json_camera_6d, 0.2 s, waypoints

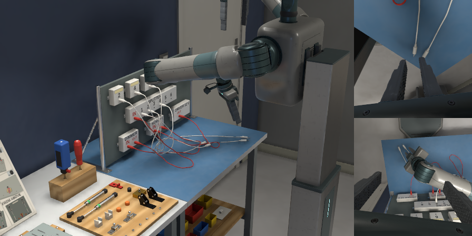R 244 -399 2112, 0 92 39, -71 27 -65, 128. L 277 6 2289, 34 83 44, -29 -35 89, 26. Base. Camera 1909, -1 -92 -38
{"right": {"position": [0.244, -0.399, 2.112], "rotation": [0.708, 0.277, -0.650, -0.706, 0.273, -0.653], "gripper": 0.128}, "left": {"position": [0.277, 0.006, 2.289], "rotation": [-0.894, 0.432, -0.120, -0.290, -0.352, 0.890], "gripper": 0.026}, "base": [0.000, 0.000, 0.000]}

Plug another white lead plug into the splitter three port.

{"right": {"position": [0.245, -0.400, 2.112], "rotation": [0.708, 0.277, -0.649, -0.706, 0.273, -0.653], "gripper": 0.128}, "left": {"position": [0.314, 0.045, 2.322], "rotation": [-0.927, 0.366, 0.076, -0.073, -0.376, 0.924], "gripper": 0.026}, "base": [0.000, 0.000, 0.000]}
